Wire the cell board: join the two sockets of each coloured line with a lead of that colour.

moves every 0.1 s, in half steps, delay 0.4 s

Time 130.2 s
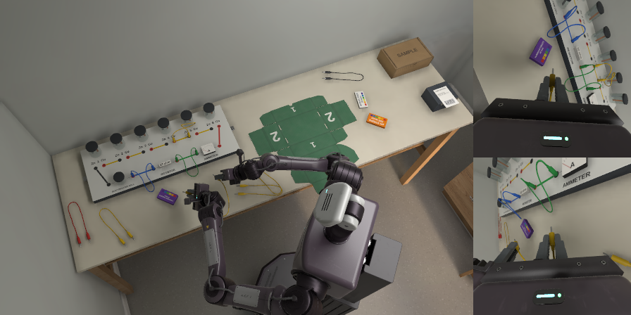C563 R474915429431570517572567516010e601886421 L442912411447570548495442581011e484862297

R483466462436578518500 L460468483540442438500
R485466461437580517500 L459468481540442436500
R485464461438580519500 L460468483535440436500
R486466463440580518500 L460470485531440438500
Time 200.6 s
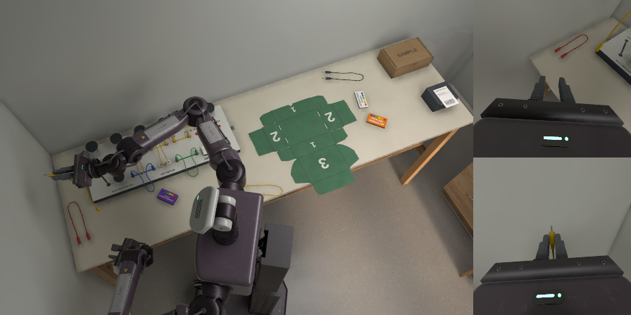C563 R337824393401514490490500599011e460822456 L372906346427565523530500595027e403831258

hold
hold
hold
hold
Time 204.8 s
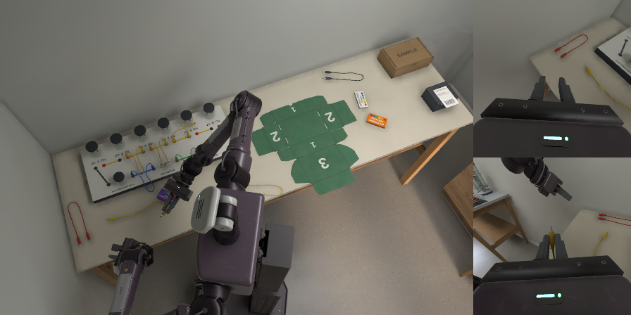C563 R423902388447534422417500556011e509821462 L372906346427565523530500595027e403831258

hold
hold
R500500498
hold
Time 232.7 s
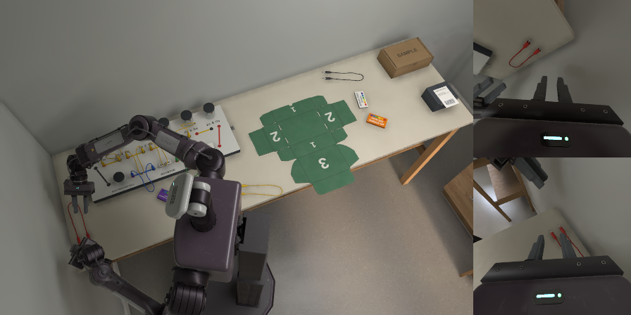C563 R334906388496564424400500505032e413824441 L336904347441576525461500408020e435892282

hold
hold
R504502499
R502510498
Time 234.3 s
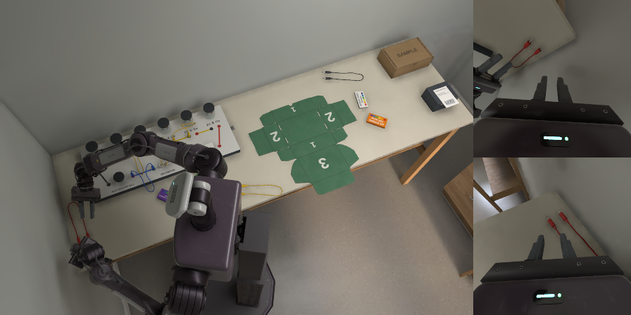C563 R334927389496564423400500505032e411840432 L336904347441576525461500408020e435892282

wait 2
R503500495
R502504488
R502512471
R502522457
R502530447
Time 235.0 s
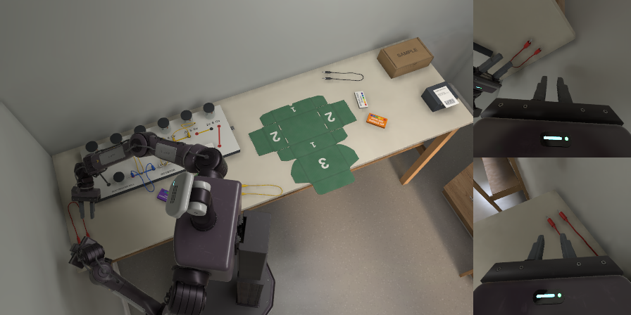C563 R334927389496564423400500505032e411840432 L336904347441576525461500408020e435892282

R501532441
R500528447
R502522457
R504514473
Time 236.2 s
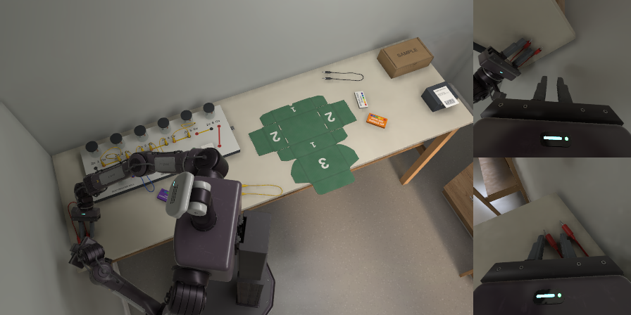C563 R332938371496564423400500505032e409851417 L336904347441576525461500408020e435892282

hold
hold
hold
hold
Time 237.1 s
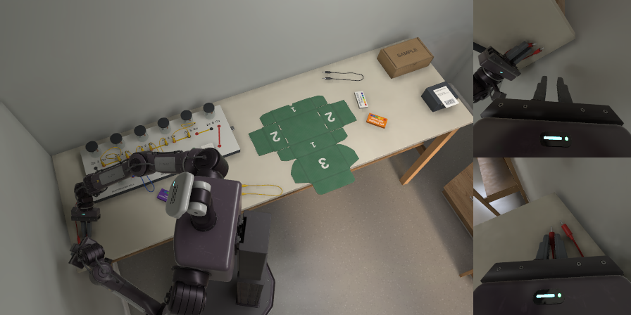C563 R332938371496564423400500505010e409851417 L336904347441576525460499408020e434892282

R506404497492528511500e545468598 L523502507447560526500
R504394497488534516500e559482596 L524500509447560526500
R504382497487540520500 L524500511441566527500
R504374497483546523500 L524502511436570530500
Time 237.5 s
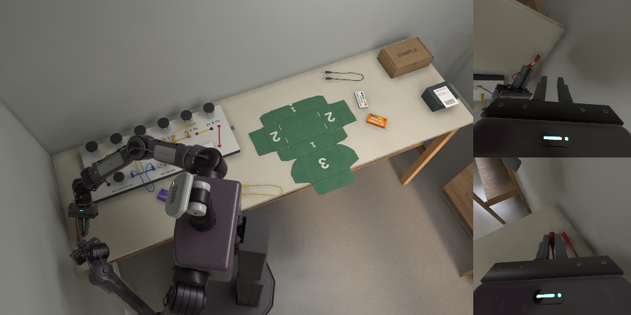C563 R333923371488563423401497513010e411837434 L339904349438574525429460441027e427886269

R504372497479548523500 L526502508434572530500
R502374498477548524500 L525502506432572531500
R500374500477546524500 L526502510430570529500
R496374513477546524500 L526504510430570529500
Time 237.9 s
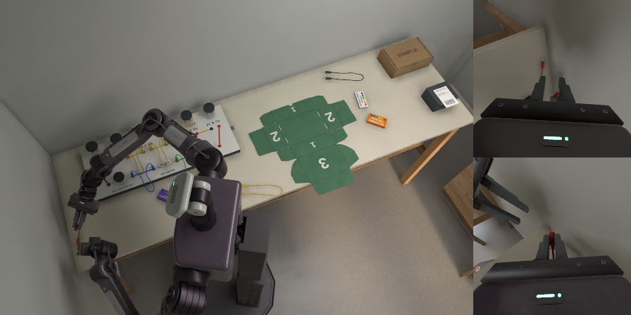C563 R333901371461554425409487539010e423833451 L343905351435572524426433496027e419878260

R489374534475544524500 L526502510430570529500
R484372553476544526500e524492515 L526502508428568529500
R480374568474542528500e520494511 L526502510428566529500
R477376576474540528500e509496505 L521502507437556526500
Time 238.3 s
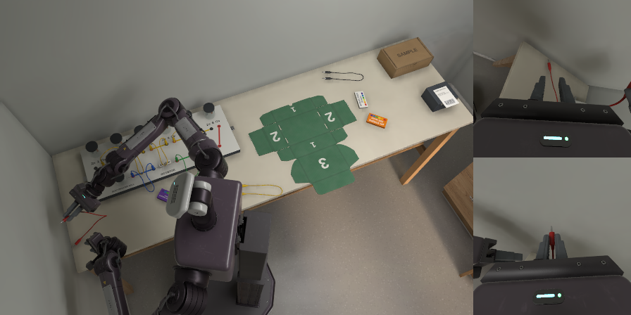C563 R332869372424529442436483575010e439832464 L350905353431568524466441573027e405861255

R475378579474540530500 L515502504454540519500
R476390570476536528500 L510500502473524510500
R481414560483526521500
R486442545490516514500 L502498498498502500500
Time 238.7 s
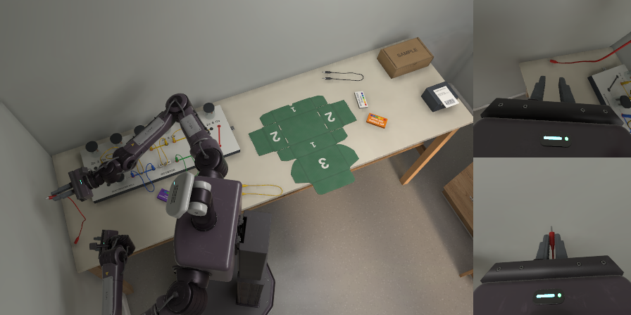C563 R328844385407505463463489592010e444831467 L354906355428565523514482597027e398851257

R493470523 L502498498
R501488506
R502496500
R502498498500500500500
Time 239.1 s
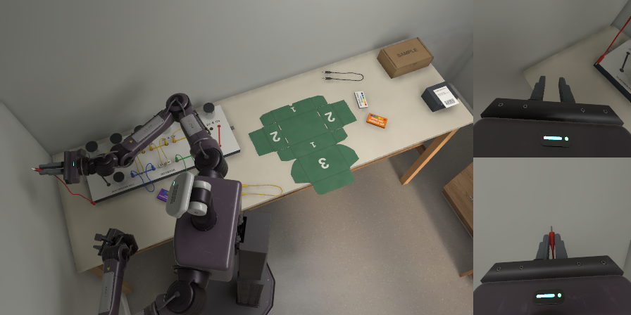C563 R323822401402483488488500599010e444831467 L355906356427564523530500595027e395846260

hold
hold
hold
hold
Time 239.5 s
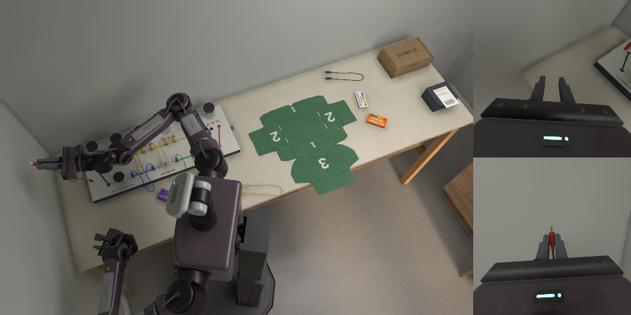C563 R322821403402483488488500599010e444831467 L355906356427564523530500595027e395846260

R503500495
hold
R504500497
hold
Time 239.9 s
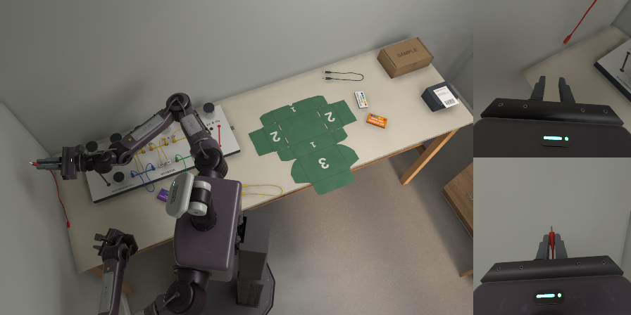C563 R322821403402483489488500599010e444831467 L355906356427564523530500595027e395846260

hold
hold
hold
hold
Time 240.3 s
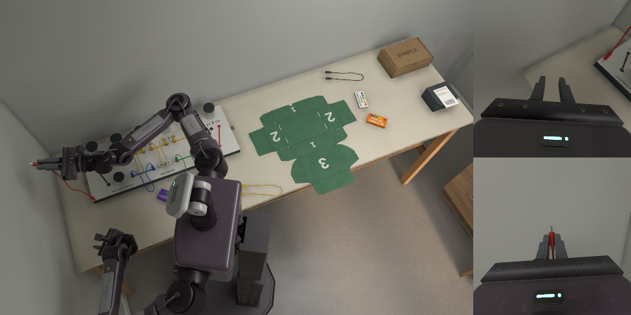C563 R322821402402483489488500599010e444831467 L355906356427564523530500595027e395846260

hold
hold
hold
B499500500
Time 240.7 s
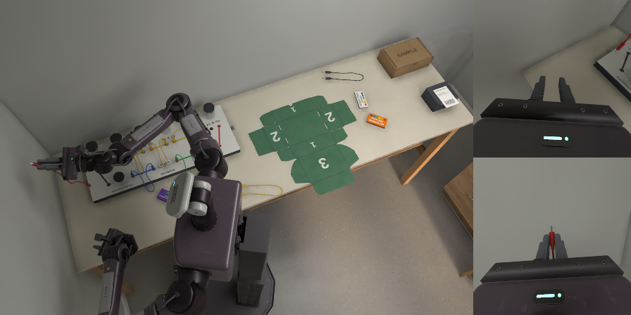C563 R322821402402483489488500599010e444831467 L355906356427564523530500596027e395846260

B491504499
B478510498
B466516497
B461518497
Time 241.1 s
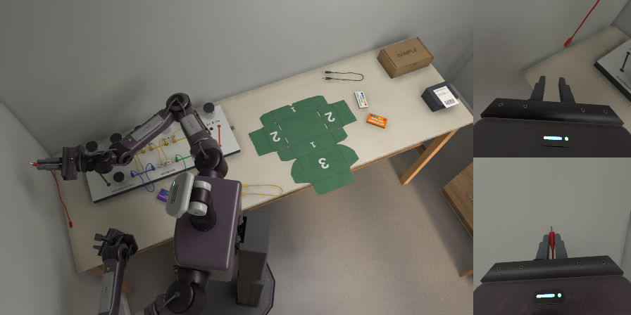C563 R322821402402483489488500599010e444831467 L355906356427564523530500596027e395846260

B466516497
B479509498
hold
hold
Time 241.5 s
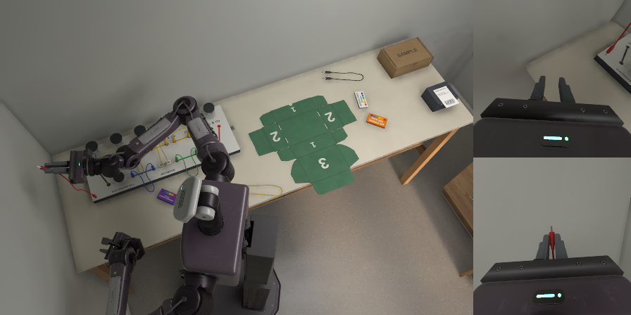C563 R335821396402483489489500599010e458831460 L368906349427564523530500595027e406846252

hold
hold
hold
hold
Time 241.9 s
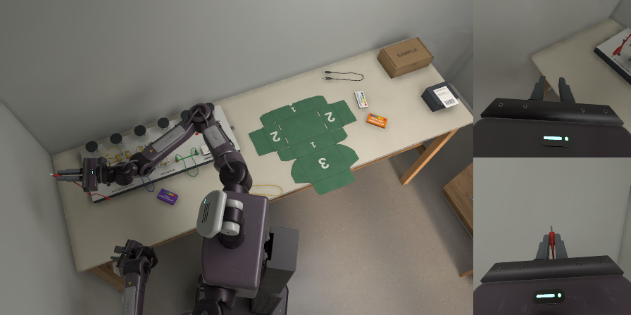C563 R340821393402483490490500599010e462831456 L373906346427564523531500595027e411846250

hold
hold
hold
hold
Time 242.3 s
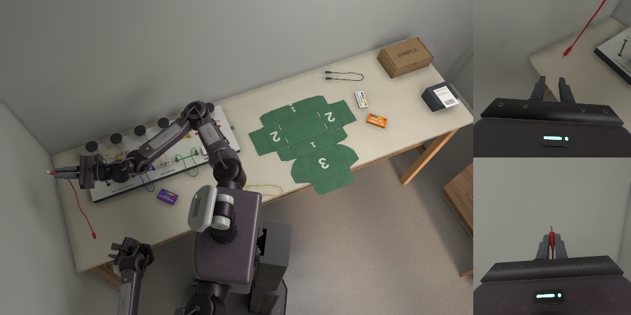C563 R340821394402483490489500599010e462831457 L372906347427564523531500595027e410846250

hold
hold
hold
hold
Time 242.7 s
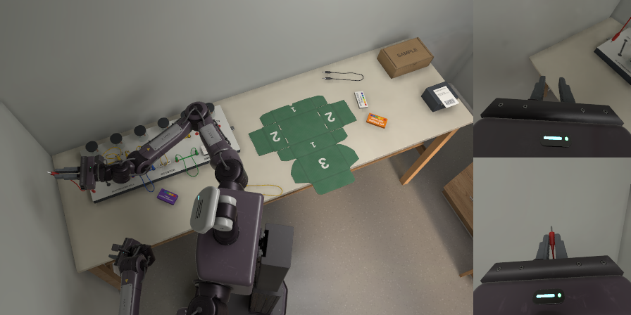C563 R339821394402483490489500599010e462831457 L372906346427564523531500595027e410846250

hold
R502498498
hold
hold
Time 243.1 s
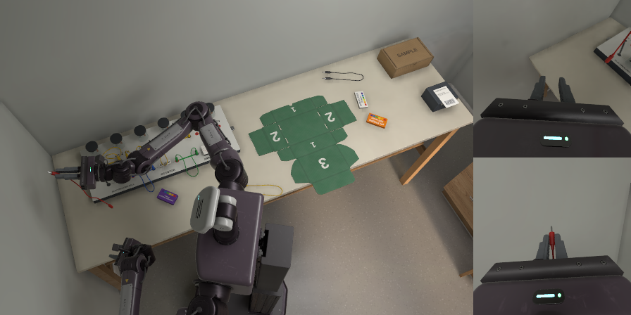C563 R340821393402483490490500599010e462831457 L372906346427564523531500595027e410846250

hold
hold
hold
hold
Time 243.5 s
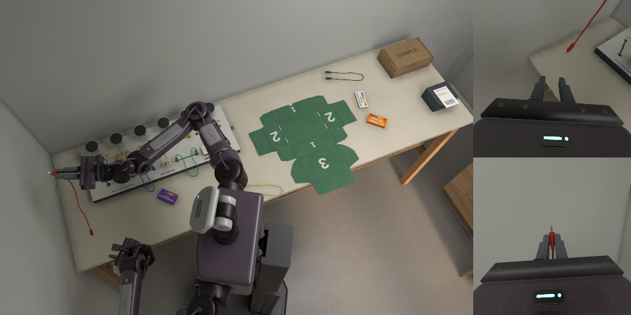C563 R340821393402483490489500599010e462831457 L372906346427564523531500595027e410846250

hold
hold
hold
hold
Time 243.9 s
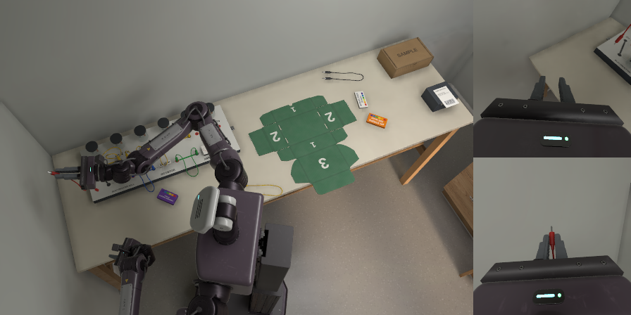C563 R340821393402483490490500599010e462831457 L372906346427564523531500595027e410846250

hold
hold
hold
hold
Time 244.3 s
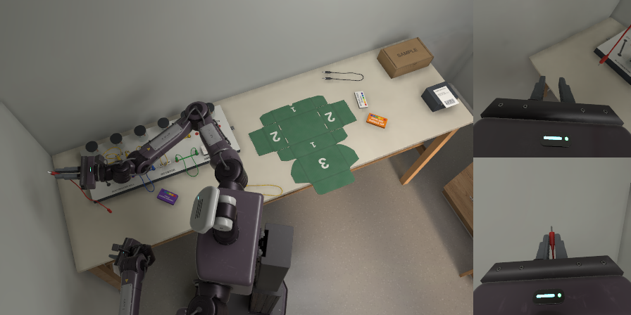C563 R340821393402483490489500599010e462831457 L372906346427564523531500595027e410846250

hold
hold
hold
hold
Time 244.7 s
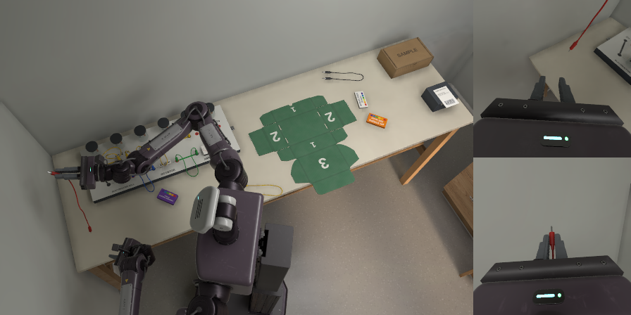C563 R340821393402483490489500599010e462831457 L372906346427564523531500595027e410846250

hold
hold
hold
hold
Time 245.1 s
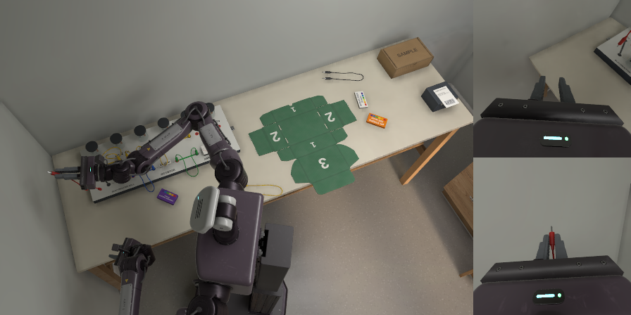C563 R340821393402483490489500599010e462831457 L372906346427564523531500595027e410846250

hold
hold
hold
hold
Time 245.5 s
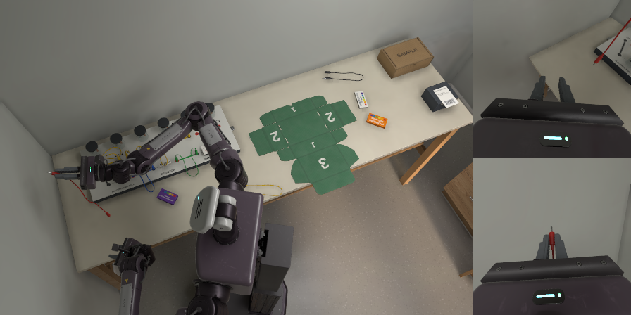C563 R340821393402483490489500599010e462831457 L372906346427564523531500595027e410846250

hold
hold
hold
hold
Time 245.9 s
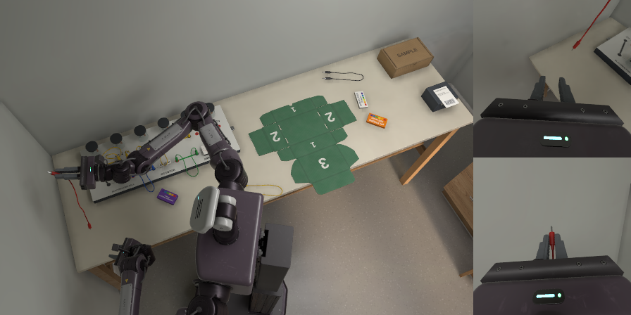C563 R340821393402483490489500599010e462831457 L372906346427564523531500595027e410846250

hold
hold
hold
hold
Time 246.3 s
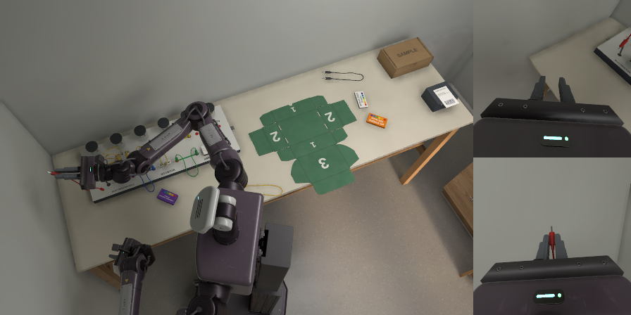C563 R340821393402483490489500599010e462831457 L372906346427564523531500595027e410846250

R502502498
R502510498
R504528497
R504544499
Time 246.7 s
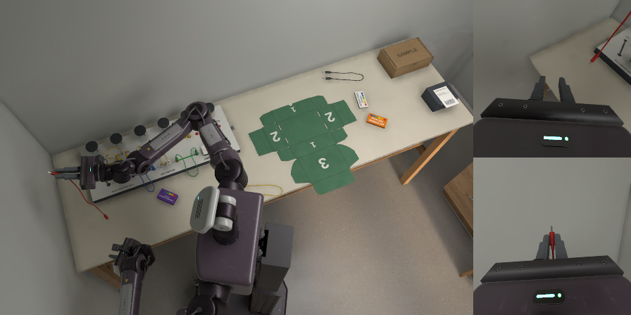C563 R340821393402483490489500599010e462831457 L372906346427564523531500595027e410846250

R502560500502498500500
R504574497503492495500
R508578497505484491500
R512578496506480489500
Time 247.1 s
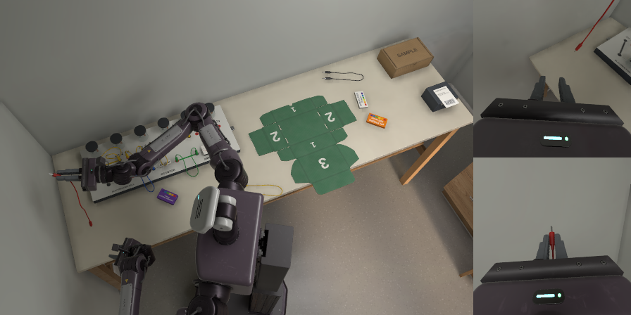C563 R340827393402483490489500599010e462833456 L372906346427564523531500595027e410846250

R527578490508476487500
R544580483510474484500
R565580475510474484500e535490515
R580576471508474487500
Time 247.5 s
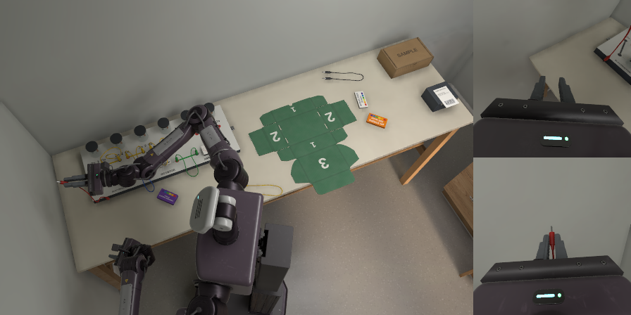C563 R341842393403488481481498598010e464836457 L372906346427564523531500595027e410846250

R588576467508474487500
R592580465510474486500
R594580465510474486500
R594578465508474485500
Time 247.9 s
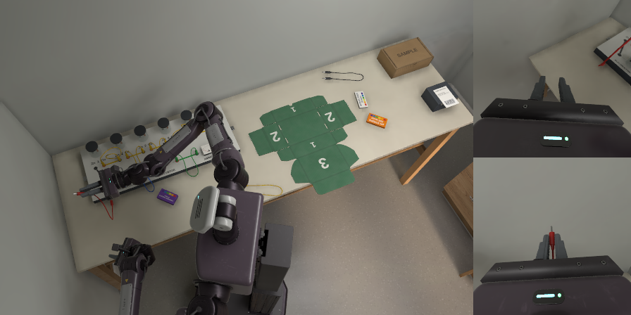C563 R354862389408502460460495591010e474835460 L372906346427564523531500595027e411846250

R592578465508474485500
R592578465508472487500
R592576467508472487500
R594568467508474487500
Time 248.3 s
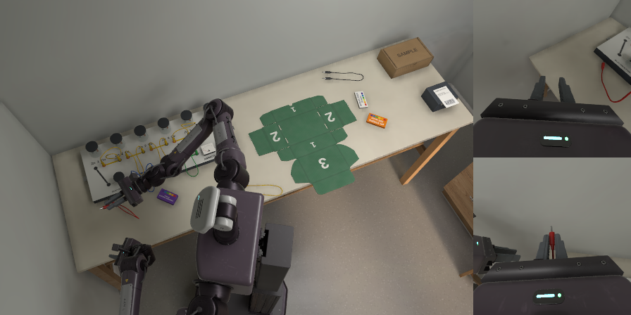C563 R375881381419515443442495581010e483834462 L372906346427564523531500595027e411846250

R595550472508474487500
R594532483508476489500
R590516508507482491500
R584506531503488493500
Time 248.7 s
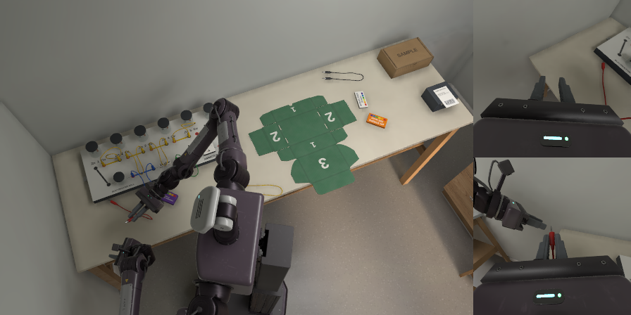C563 R393896375432525431428497569010e487834463 L372906346427564523531500595027e411846250

R566500546
R547498553
R529498552
R515498542
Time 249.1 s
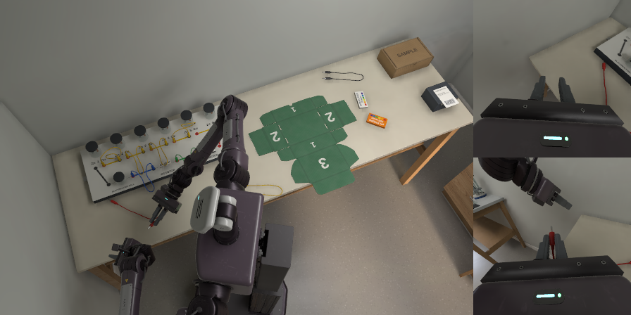C563 R415902376447534422417500556010e499828464 L372906346427564523531500595027e410846250

R506498521
R503498506
R502500500
hold
